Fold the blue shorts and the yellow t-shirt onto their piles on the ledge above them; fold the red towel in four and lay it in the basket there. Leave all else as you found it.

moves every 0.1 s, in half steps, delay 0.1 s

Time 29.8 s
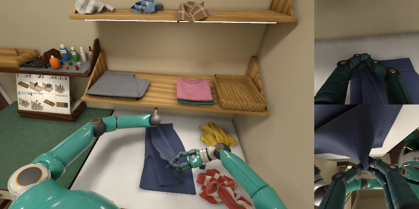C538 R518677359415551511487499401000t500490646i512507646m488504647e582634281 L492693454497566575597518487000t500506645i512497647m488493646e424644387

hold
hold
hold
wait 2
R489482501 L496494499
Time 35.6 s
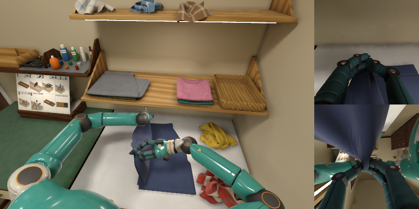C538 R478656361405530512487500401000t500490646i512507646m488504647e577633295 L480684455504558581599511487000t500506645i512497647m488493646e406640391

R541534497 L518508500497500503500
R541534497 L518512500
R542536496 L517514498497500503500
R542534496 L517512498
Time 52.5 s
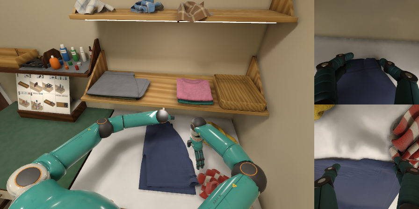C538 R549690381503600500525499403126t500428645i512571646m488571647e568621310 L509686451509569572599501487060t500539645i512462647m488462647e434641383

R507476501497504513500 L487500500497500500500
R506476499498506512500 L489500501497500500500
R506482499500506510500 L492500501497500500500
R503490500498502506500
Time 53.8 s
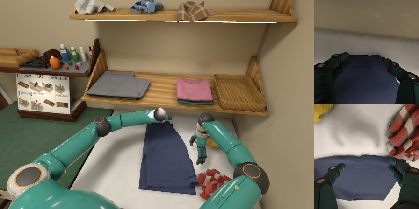C538 R550685381492600498520500402100t500441645i512558647m488558647e569620309 L504686448504573568600499494083t500551645i512450647m488450647e432641384

R495508503501504498500t500505500i500495500m500496500 L486506479490482497500
R492508504501504498500t500498500i500497500 L486504476488480498500
R492510504500504497500t500508501i500490500m500488500 L486504476488478498500
R491510505500504497500t500503500i500499500m500499500 L485506475490476497500
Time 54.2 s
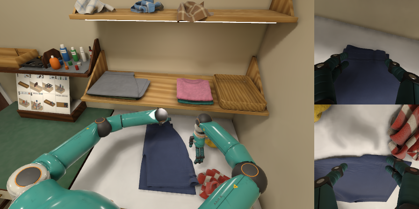C538 R549687382494600499517500401090t500445646i512552647m488552647e568621310 L501687443496578563600497509085t500552645i512450647m488449647e433641384

R491508505501504498500t500511500i500492500m500493500 L482508475490476497500
R491510505501504498500t500499500i500503500m500504500 L483506473488476498500
R491510505500506497500t500498500 L484506472488474498500
R491510508501506496500 L486506473487474497500
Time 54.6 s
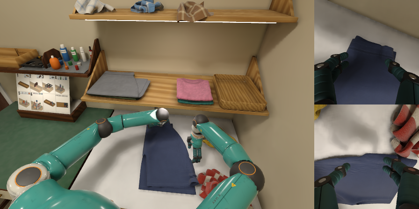C538 R546689383495600499514500401078t500452646i512547647m488547647e567621311 L497689437487583555596497527085t500552645i512449647m488449647e434641383

R490510510501504496500 L484508472487474497500
R488510508500504497500 L484508469487472497500
R488510508500506497500 L486508470487472497500e508512494
R490510510500506497500 L486506470485472496500
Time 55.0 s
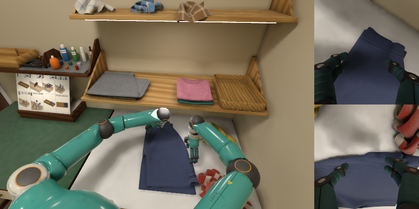C538 R544692384498600499510500401085t500449646i512550647m488550647e565622314 L493690430479588543588498547085t500552645i512449647m488449647e436642382

R488508511501504498500 L484508469487470494500
R487508513501504498500 L484508469489468491500e485502506
R486510514500506500500 L485508465490468487500e475494515
R485508516500506500500e482500519 L484506463491466485500e466492519
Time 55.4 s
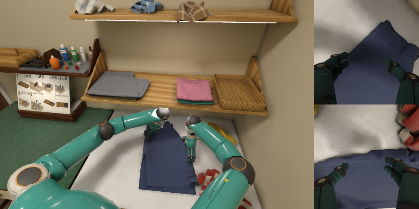C538 R542694387500600500506500400085t500449646i512551647m488550647e563623316 L490692423476592529575499566085t500552645i512449647m488449647e435644382

R485508519500504500500 L482508462491466485500e464492519
R484506523500504500500 L482508459491468485500e462490518
R484508523500506500500 L484508459491468485500e460488517
R485506521 L485508462489466486500e462492515
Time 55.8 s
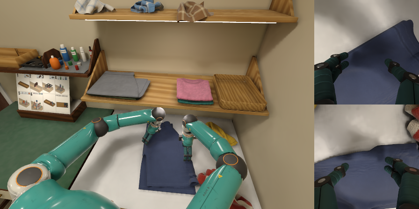C538 R538695391499600499502499400085t500449646i512551647m488550647e559624321 L487694414480596518557496582085t500552645i512449647m488449647e427642386

R486508520498504499500 L485510465489466486500e464504512
R488506521500506500500 L487508469490468487500
R488508518500506500500 L488508470491470485500
R491510514500504500500 L492512475491470485500
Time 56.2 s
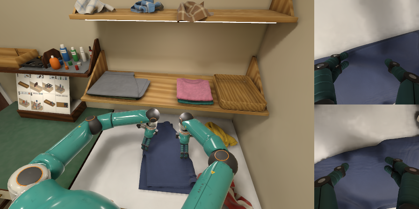C538 R535697396500600499499499400085t500449646i512551647m488550647e554626325 L484695406488599508534497594085t500552645i512449647m488449647e419642389

R494506511500504500500 L493510484492470488500
R496508507500504500500 L496510489492472488500
R497508503500504500500 L498510493493478489500
R499510502 L497512497497488495500
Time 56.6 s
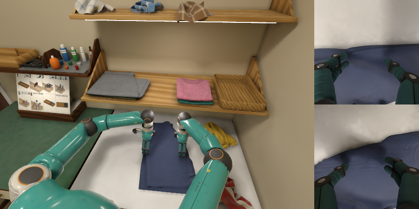C538 R534699398500600499495499400085t500449646i512551647m488550647e551627328 L483698401497600500511500599085t500552645i512449647m488449647e412646390

R499510502 L498510499498496499500
R500510500 L500512500
R500508500 L500512500
R500508500 L501512498
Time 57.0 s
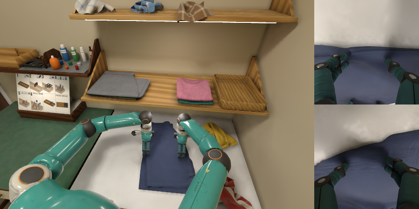C538 R533701398500600499494499400085t500449646i512551647m488550647e551628328 L482700401500600498506502600085t500552645i512449647m488449647e410648390

R500508500 L501512498
R500508500 L500512500
R500508500 L500510500
R500508500 L500510500
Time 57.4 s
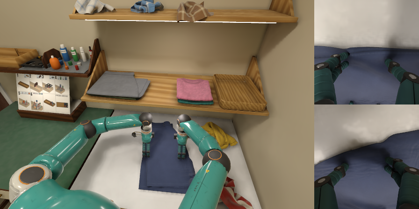C538 R533702398500600499494499400085t500449646i512551647m488550647e551629328 L482703401500600498506502600085t500552645i512449647m488449647e410650389

R500508500 L500510500
R500508500t500499499
hold
hold
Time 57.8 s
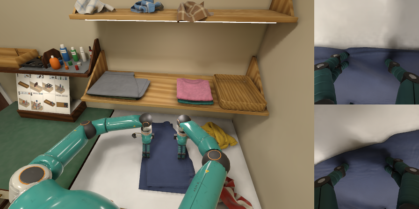C538 R533703399500600499494499400086t500449645i512551647m488551647e550630328 L482704401500600498506502600085t500552645i512449647m488449647e410651389

hold
Rt500505500i500495500m500495500 L500504500t500493500i500505500m500505500
R501506498 L500506500
Ri500495500 Li500505500m500505500
Ri500494500m500495500 Li500505500m500505500
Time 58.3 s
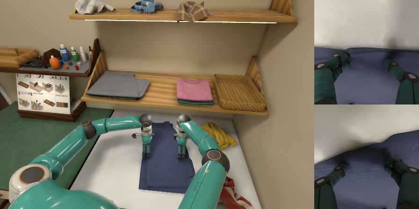C538 R533703398500600499494499400082t500450645i512550646m488550647e550630328 L482705401500600498506502600079t500548645i512452647m488452646e410651389

Rm500495500 Li500505500m500505500
Rt500498500i500494500m500495500 Li500505500m500505500
Ri500494500m500495500 Lt500497500i500505500m500505500
R500504500498500499500m500494500 Lt500496500i500505500m500505500
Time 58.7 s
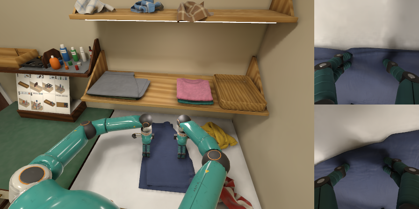C538 R533703398500600499494499400079t500451645i512546646m488547646e550630328 L482705401500600498506502600072t500547645i512458647m488456646e410651389

Ri500494501 Lt500495500i500505500m500505500
R502504501500500500500m500494501 L500502503t500495500i500505500m500505500
Ri500495500m500495500 Lt500495500i500505500m500505500
R502506501i500495500m500495500 Lt500495500i500505500m500505500
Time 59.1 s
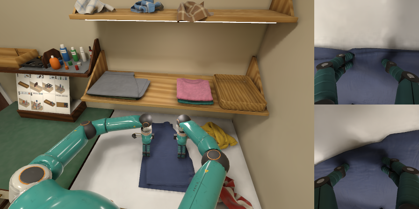C538 R533703398500600498494498400075t500450645i512542647m488542647e550630328 L482705401500600498506502600065t500543645i512463647m488460646e410651389

Ri500495500m500495500 Lt500495500i500505500m500505500
Ri500495500m500495500 Lt500495500i500505500m500505500
Ri500495500m500495500 Lt500495500i500505500m500505500
Ri500495500m500495500 L500502500497500500500t500495500i500505500m500505500
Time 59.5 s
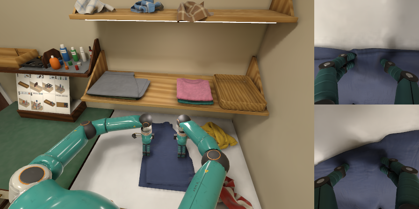C538 R533703398500600498494498400072t500450645i512539647m488539646e550630328 L482705401500600498506502600057t500540645i512467647m488464646e410651389

Ri500495500m500495500 Lt500495500i500506500m500505500
Ri500495500m500495500 Lt500495500i500506500m500505500
R502506501499500502500i500495500m500495500 Lt500495500i500506500m500505500
Rt500509501 Lt500495500i500506500m500505500
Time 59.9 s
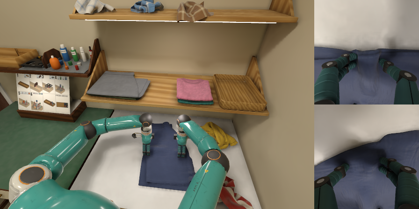C538 R533703398500600498494498400069t500450645i512536647m488536647e550630328 L482705401500600498506502600049t500537646i512473647m488469647e410651389

R502506501498500499500t500521499i500487498m500488498 Lt500495500i500506500m500505500
Rt500532495i500479495m500479495 Lt500495500i500506500m500505500
R500506500t500532492i500476494m500476494 L500504500497500500500t500495500i500507499m500505500
Rt500527492i500478494m500478494 Lt500495500i500507499m500505500
